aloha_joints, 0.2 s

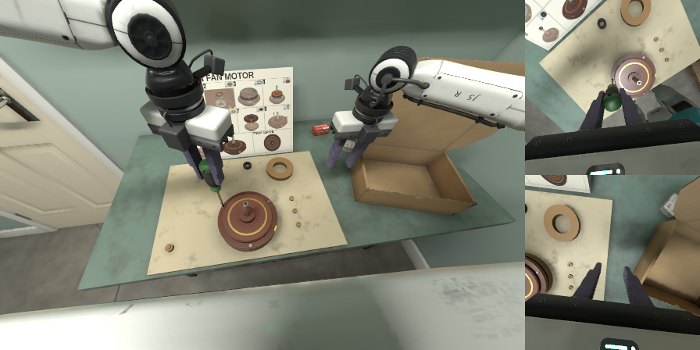R joints 87 55 -88 104 -92 90 -131, 456 -267 130, 1 0 -100, 1 -100 0, 50. L joints 125 26 -114 112 117 -73 50, 380 88 217, 0 0 -100, -42 -91 0, 32. Torso joints 392. Base. Camera 142 -7 532, 59 -5 -81, -9 -100 0
[2.176, 0.461, -1.989, 1.959, 2.041, -1.282, 0.878, 0.25, 1.526, 0.954, -1.539, 1.821, -1.602, 1.569, -2.282, 0.39, 0.392, 0.000, 0.000, 0.000]

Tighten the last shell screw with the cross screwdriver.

[2.116, 0.482, -1.926, 1.964, 1.991, -1.329, 0.455, 0.18, 1.527, 0.953, -1.539, 1.820, -1.601, 1.571, -2.282, 0.39, 0.392, 0.000, 0.000, 0.000]
